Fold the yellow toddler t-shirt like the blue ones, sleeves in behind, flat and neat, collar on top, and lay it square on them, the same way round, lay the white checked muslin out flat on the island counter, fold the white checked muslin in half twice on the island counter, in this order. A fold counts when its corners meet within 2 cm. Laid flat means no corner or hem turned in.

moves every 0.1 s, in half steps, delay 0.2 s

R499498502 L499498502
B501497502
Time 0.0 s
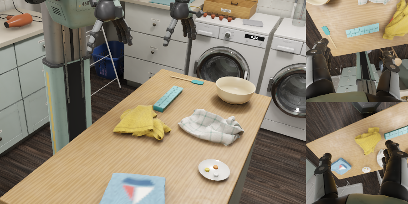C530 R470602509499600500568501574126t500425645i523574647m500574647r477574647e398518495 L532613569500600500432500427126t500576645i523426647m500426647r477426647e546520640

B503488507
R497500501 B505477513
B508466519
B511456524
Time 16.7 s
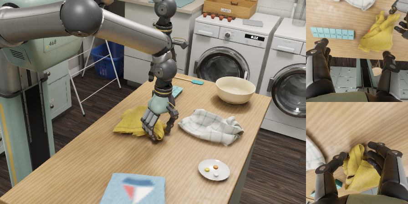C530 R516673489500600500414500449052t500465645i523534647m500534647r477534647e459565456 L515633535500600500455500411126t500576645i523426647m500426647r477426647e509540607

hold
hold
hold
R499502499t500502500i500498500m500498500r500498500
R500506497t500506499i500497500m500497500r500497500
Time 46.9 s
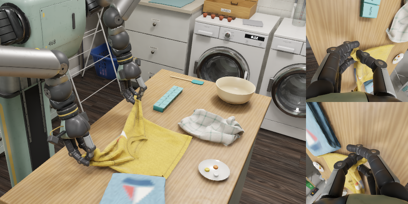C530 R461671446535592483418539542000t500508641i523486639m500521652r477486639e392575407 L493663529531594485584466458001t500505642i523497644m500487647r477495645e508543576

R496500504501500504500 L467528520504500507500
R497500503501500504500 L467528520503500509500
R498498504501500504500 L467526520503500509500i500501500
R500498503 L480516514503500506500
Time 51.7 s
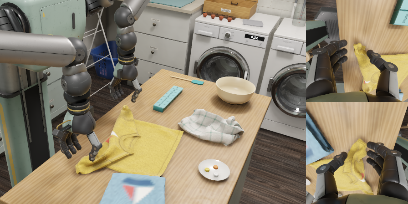C530 R458662444501600500411501546048t500467645i523532647m500532646r477532647e397567410 L484663536501600500590499456047t500533645i523468646m500468647r477468647e513546588

R514486509500516500500 L499486484500474500500
R521488513500516500500e529484511 L504486475499472499500
R526490519500516500500 L507488466500472500500
R532490522500516500500 L508490459500472500500
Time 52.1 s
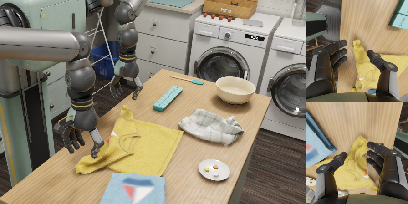C530 R461659445501600500417500555048t500467645i523532647m500532646r477532647e400565411 L484660533500600500596500473047t500533645i523468646m500468647r477468647e511544587

R537492525500516500500 L509490454500472500500
R542492530500516500500 L507492446500474500500
R544494533500516500500 L509494442500474500500
R544496533500516500500 L509496445499474499500e490506457
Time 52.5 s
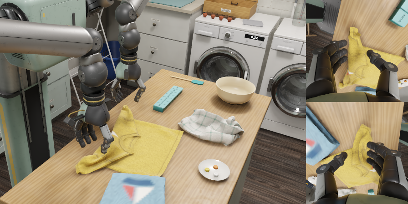C530 R470658450500600500424500565048t500467645i523532647m500532646r477532647e410562414 L486658522500600501600500494047t500533645i523468646m500468647r477468647e510545580

R526498522 L504498466
R507498510 L500498492499496499500
R498496504
hold
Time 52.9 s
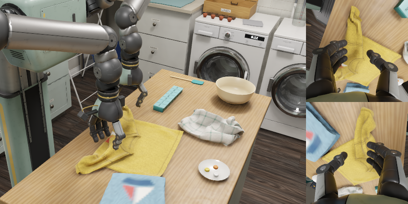C530 R476658454500600500429500571048t500467645i523532647m500532646r477532647e417562417 L488658513500600500600500506047t500533645i523468646m500468647r477468647e509546573

R500500503500500500500t500501500i500499500m500499500r500499500 L500502500500500503500t500499500
R503512503504502504500 L506512495498496507500i500501500m500501500r500501500
R507522504510502510500i500498500r500498500 L512524489497490514500t500498500m500502500r500502500
R508526506511502512500t500503500m500499500 L515528486497488517500t500497499
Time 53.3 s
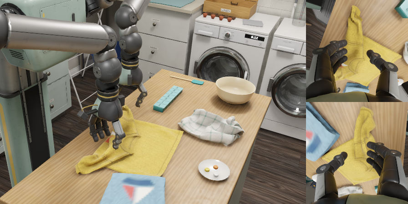C530 R476659454499600502430498571047t500467645i523531647m500532646r477531647e418562417 L488659513498600500600502507047t500533645i523468646m500468647r477468647e510547574

R507526507512504510500t500502500i500498500m500499500r500498500 L513526488497488517500t500493499i500503500m500503500r500503500
R504524507512504510500t500503500m500499500 L509524489497488517500t500499500i500502500m500501500r500501500
R503520506511502512500t500507498i500496499m500496499r500496499e524512508 L506522492497488517500t500497500m500502500r500502500
R501520504512502513500t500501500i500499500m500497500r500499500e525512509 L504522496497486517500t500501500i500501500
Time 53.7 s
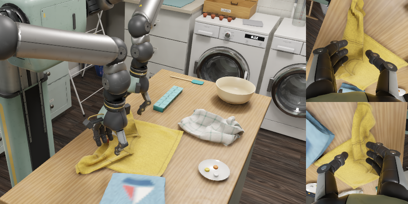C530 R478665455490599511432485572044t500469645i523529647m500531646r477529647e422567418 L490665509485599497597516516041t500529644i523471646m500471647r477471647e515556576

R503520503512502510500 L503520497497488514500
R501520504 L501520499497494508500
R499518501501500501500 L497518500500498503500
R496516501 L494516500
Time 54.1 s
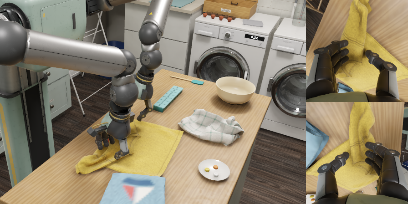C530 R478670456483597519434475571040t500471645i523528647m500528646r477528647e426570419 L491670508475597494594526523040t500530645i523471646m500472647r477472647e518562578

R496514504 L494514500
R498514504 L496514501
R498512504 L497512503
L498508504
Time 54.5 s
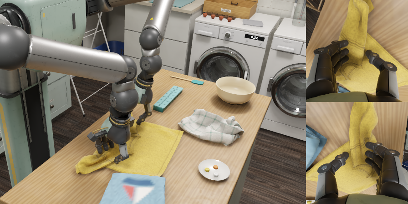C530 R478673456483597519434474571040t500471645i523528647m500528646r477528647e427572419 L490674508475597494594526524040t500530645i523471646m500472647r477472647e518565577

hold
L497500503t500500501
hold
hold
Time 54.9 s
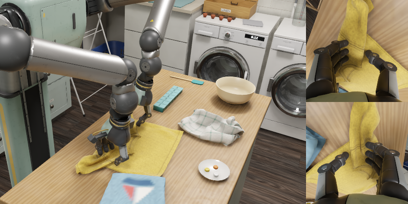C530 R478674456483597519434475571040t500471645i523528647m500528646r477528647e427572419 L490674508475597494594526524040t500529645i523471646m500472647r477472647e518565577

R499500501t500502500i500498500m500499500r500498500 Lt500499500i500501500m500502500r500502500
R499502501t500503500 L497504503t500497500i500504500m500504500r500504500
R499502501t500506498i500497499m500497499r500497499 Lt500496500
R499502501t500503500i500497500m500498500r500497500 L497504503t500499500i500500501m500501500r500501500
R499502501t500504500i500495500m500496500r500495500 Lt500496500i500501500m500502500r500502500
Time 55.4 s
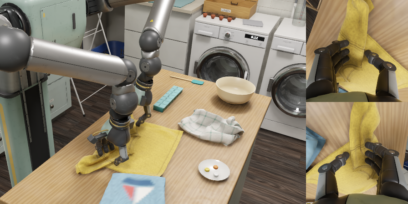C530 R478675456483597519434474571036t500473645i523527647m500527646r477526647e427573419 L491675508475597494594525524034t500527644i523474646m500475647r477475647e518565577

Rt500504500 L496504501t500494499i500503499m500503499r500504499
R500500503t500504500i500495500m500496500r500495500 L496506501
R500502503m500496500 Lt500496499i500503499m500503499r500503499
R499500501t500501500i500499500m500500501r500499500 Lt500497500i500503500m500503500r500502500
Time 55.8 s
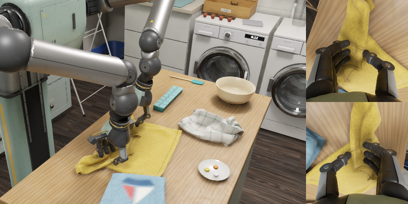C530 R478675456483597519434474571028t500478645i523522647m500523646r477522647e427573419 L490675507475597494594525524026t500521643i523476646m500477646r477478646e518566576

Rt500504499i500498499m500499500r500498499 Lr500502500
Rt500506498i500497499m500497499r500497499 Li500502500m500502500r500502500
Rr500497499 Lt500498500i500502500m500502500r500502500
R499500501t500504499 Li500502500m500502500r500502500
Ri500498500r500498500 Li500502500m500502500r500502500
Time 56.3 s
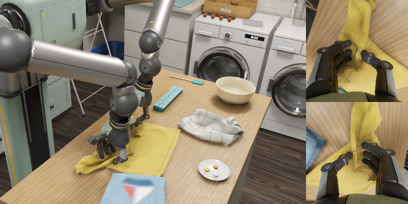C530 R478676456483597519434474571021t500482643i523518646m500520646r477518646e427573419 L490676507475597494594526524020t500518643i523479646m500480646r477481646e518566576

Rt500502500m500499500 L497502503t500499500i500502500m500502500r500502500
Rr500498500 Lt500498500i500502500m500502500
Rt500502500i500499500m500498500 Li500502500m500502500
Ri500498500 Li500502500m500502500r500502500
Rm500498500r500499500 Lt500499500i500502500m500502500
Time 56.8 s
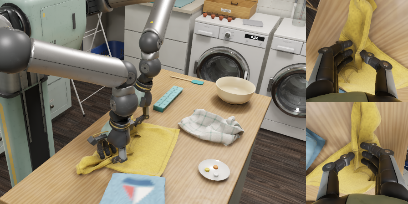C530 R478676456483597519434474571016t500486643i523516646m500519646r477516646e427573419 L490676508475597494594526524014t500515643i523481646m500483646r477483646e519566576

Rt500502500m500498500r500498500 Lt500499500i500502500
Ri500499500 Lt500499500i500502500m500502500r500501500
Ri500499500m500498500 Lt500499500r500501500
Rt500502500i500498500r500499500 Lt500499500i500502500
Rm500498500r500499500 Lt500499500r500501500
Ri500498500r500498500 Lt500499500m500501500r500501500
Rt500501500m500498500 Li500502500m500502500
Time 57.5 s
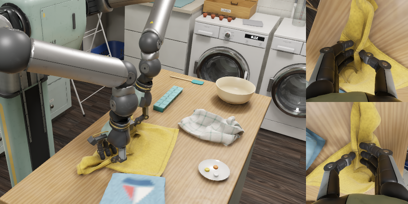C530 R478676456483597519434474571009t500489643i523513646m500515646r477513646e427573419 L490676508475597494594526524010t500513642i523484646m500485646r477486646e519566576

Rt500501500i500498500r500498500 Lr500501500
Rt500502500m500498500 Lt500499500r500501500
Lt500498500i500502499
Ri500499500m500498500r500499500 Lr500501500
Rt500502500i500498500r500498500 Lr500501500
Lm500502500
Rm500498500 Lt500499500r500501500
Rt500502500i500498500r500498500 Li500502500r500501500
Lt500499500
R497496503m500498500 L498498504r500501500
R493490504497496497500t500502500i500498500r500498500 L496490504499506496500t500499500m500502499
R487482507495492494500m500497500 L491480505499512493500i500501500r500501500e489474491
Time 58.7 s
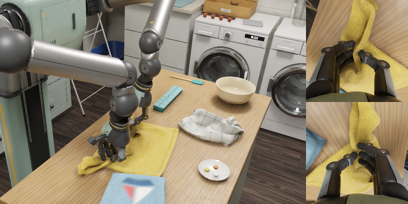C530 R478676456483597519434474571001t500493643i523509646m500512646r477508646e427573419 L490676508475597494594526524006t500511643i523487645m500488646r477488646e519566576

R483476508493492493500 L488476508499514490500t500499500r500501500
R481476509495492491500t500502499i500498499m500497499r500498499 L488476508500514489500t500499500i500501500
R484476509496490493500r500498500 L490478507499514490500r500501500
R486478508495490494500 L490478507500514492500t500499500m500501500
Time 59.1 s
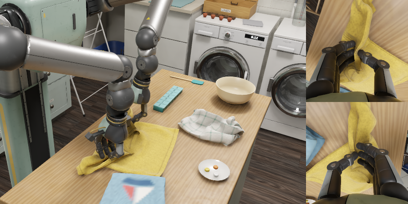C530 R475672457487598514430480568000t500494643i523507646m500510646r477507646e423570417 L489672509480598495597520516004t500510643i523487645m500489645r477489646e516560575

R487476507493490493500i500499500 L491476508500516492500i500501500r500501500
R484476507493490493500e487480498 L490478510500516492500t500499500
R483476508493490493500e487482498 L488478508499514490500
R484480509495492494500e487484498 L488478508500512492500t500498500i500501500m500502500r500501500
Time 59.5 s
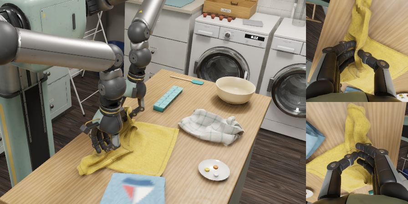C530 R472667458491599510424487563000t500495643i523506645m500509646r477505646e420567417 L487667510487599497599514504003t500510643i523488645m500489646r477490645e514555574

R491486505t500499501i500501501m500499500r500502500 L494486505500508494500
hold
R500500503500500500500 Li500501500r500501500
R500500503t500503499i500499499m500497499r500499500 Lt500498499m500503499
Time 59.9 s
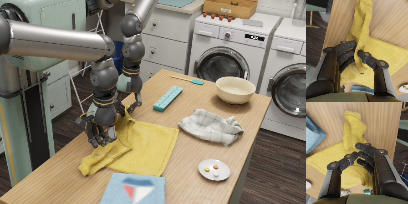C530 R470664459494600506421492560000t500494643i523506646m500510646r477505646e418564416 L485664511492600498600508497002t500509643i523489645m500489646r477491645e512552573

Ri500498499r500498500 Li500501500r500501500
hold
Rt500501500i500500501m500498499r500499500 Li500501500
Rt500499501m500499500r500501501 Lr500501500
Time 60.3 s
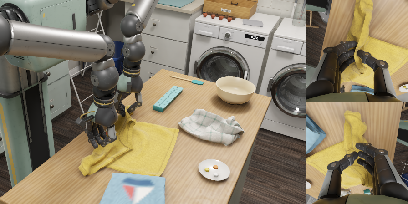C530 R470664459494600506420492560000t500495643i523505645m500509646r477505646e418564416 L485664511491600498600509497002t500509643i523490645m500489646r477492645e512552573

Rr500501500
R500498503501500501500i500501500r500501500
R501498501503504503500t500499500r500501500
R503500500503506503500t500494501i500505500m500501500r500505501 Lt500497499
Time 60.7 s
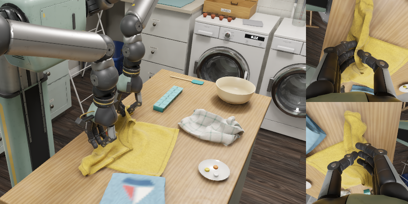C530 R470664459494600507421491560000t500494644i523506646m500510647r477505646e418564416 L485664511491600498600508497002t500509643i523491645m500489646r477492646e512552573

R504500502503504503500t500496501i500502501m500498500r500502501
R503500503503504506500t500495501i500504501m500502500r500505501
R503498503503506506500t500499500i500501500m500500499r500501500
R504498502503506503500t500496500i500504500m500504500r500504500
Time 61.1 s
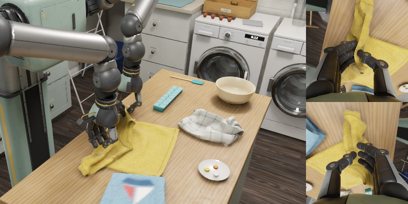C530 R471664459491599509423487563002t500489645i523509647m500509647r477509647e419565417 L485664511491600498600508497002t500509643i523491645m500489646r477492646e512552573

R503500503503504503500t500499500i500501500m500501500r500500499
R501500501503504503500t500496500i500503500m500503500r500503500
R503500500503504503500t500499500i500501500m500501500r500501500
R504498502503506506500t500496500i500504500m500504500r500504500
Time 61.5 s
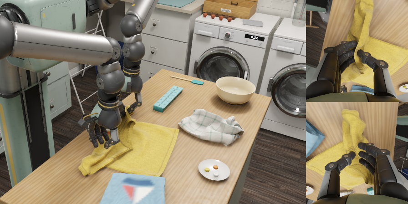C530 R472664459489599512426484565007t500487645i523511647m500512646r477511646e420566417 L485664511491600498600508497002t500509643i523491645m500489646r477492646e512552573

R504498502503506506500t500499500i500501500m500501500r500501500
R503500503503504503500t500496500i500504500m500503500r500504500
R501500501503504503500t500499500i500501500m500501500r500501500
R503498500503506503500t500496500i500504500m500504500r500504500
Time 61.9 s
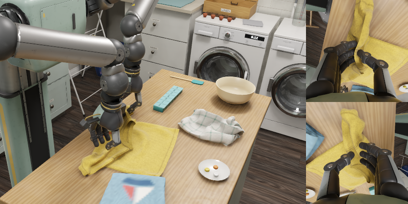C530 R473664459486598515429480568012t500484645i523514647m500514646r477514646e421566417 L485664511491600498600509497002t500509643i523491645m500489646r477492646e512552573

R504500502503506503500t500499500i500501500m500501500r500501500
R503500503504504504500t500496500i500503500m500504500r500504500
R503500503503504506500t500494500i500506500m500506500r500506500
Rt500491500i500509500m500509500r500509500
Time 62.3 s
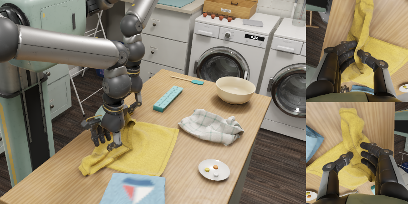C530 R474665459484597518433476570018t500482645i523517647m500517646r477517646e422567418 L485664511491600498600508497002t500509643i523491645m500489646r477492646e512552573

Rt500489500i500511500m500511500r500511500
Rt500489500i500511500m500510500r500511500
Ri500507500m500507500
Rr500504500
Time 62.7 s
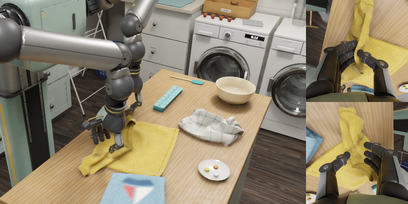C530 R474665459482597519434474571040t500471645i523528647m500528647r477528647e423567418 L485664511491600498600509497002t500509643i523491645m500489646r477492646e512552573

hold
R503502503501498501500
R506510503501496501500
R506516503501494501500
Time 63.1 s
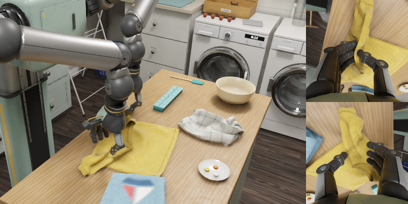C530 R474665459482597519433474570048t500467645i523532647m500532647r477532647e424568418 L485664511491600498600508497002t500509643i523491645m500489646r477492646e512552573

R506516503501492501500
R507516504501492501500
R507514504501494501500
R507516504501494501500
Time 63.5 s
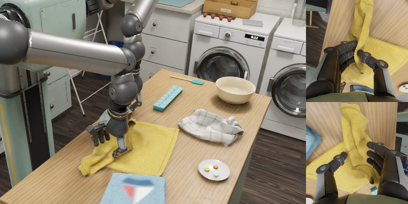C530 R476669459480596519430472566048t500466645i523532647m500532647r477532647e427569420 L485664511491600498600508497002t500509643i523491645m500489646r477492646e512552573

R506516503501492501500
R506516503501492501500
R506514503501494501500
R503510503501496501500
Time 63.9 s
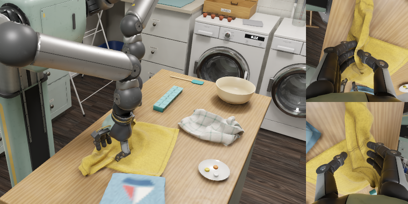C530 R477673459477595519427470562048t500466645i523532647m500532647r477532647e431571422 L485664511491600498600508497002t500509643i523491645m500489646r477492646e512552573

R500502503
hold
hold
R497500503t500501500i500499500m500499500r500499500
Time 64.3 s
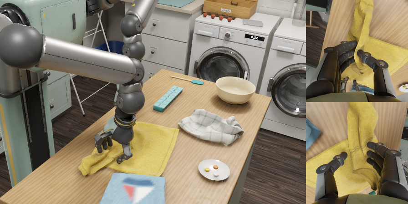C530 R478674459476595520426469560048t500466645i523532647m500532647r477532647e432572422 L485664511491600498600509497002t500509643i523491645m500489646r477492646e512552573

Rt500502500
R496500504t500506499i500497499m500498500r500497500
R494500505t500503500i500497500m500497500
R496502507t500504500i500495500m500495500r500495500
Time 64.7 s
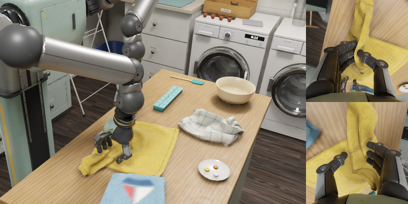C530 R478675459476595519426469560045t500468645i523531647m500531647r477531647e432572422 L485664511491600498600509497002t500509643i523491645m500489646r477492646e512552573

Rt500503500i500498500m500498500r500498500
R496500504t500501500
Rt500504500i500497500m500497500r500497500
R496500504t500505500i500495500m500495500r500495500
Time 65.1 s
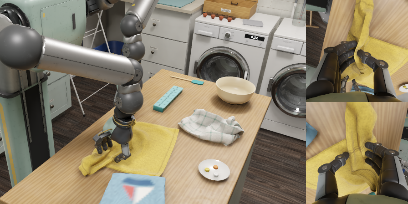C530 R477675460476595519426469560038t500472645i523527647m500528646r477528647e432573422 L485664511491600498600509497002t500509643i523491645m500489646r477492646e512552573

Rt500505500
R497500503t500504500i500495500m500495500r500495500
R497500503i500499500m500499500r500499500
R496500504t500506498i500497499m500497499r500497499
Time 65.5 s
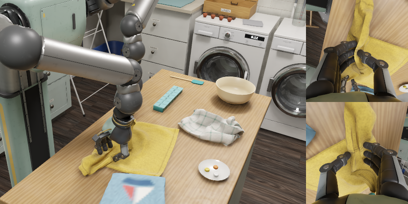C530 R477675460476595519426469560029t500477645i523522647m500523646r477523647e432573422 L485664511491600498600509497002t500509643i523491645m500489646r477492646e512552573

Rt500509497i500496499m500496499r500496499
Ri500496499r500496499
Rm500497500
Rt500504500i500497500m500497500r500497500
